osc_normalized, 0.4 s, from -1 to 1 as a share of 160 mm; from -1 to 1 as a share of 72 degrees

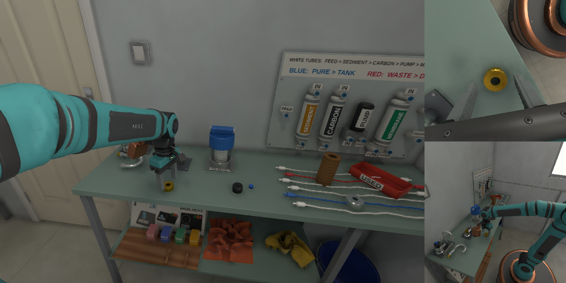R 465 -104 38, -1 0 -100, -87 50 1, 62. Camera -101 -229 501, 88 -6 -47, -5 -100 3

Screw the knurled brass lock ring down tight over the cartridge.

[0.007, 0.004, -0.113, 0.000, 0.000, 0.000, -0.13]
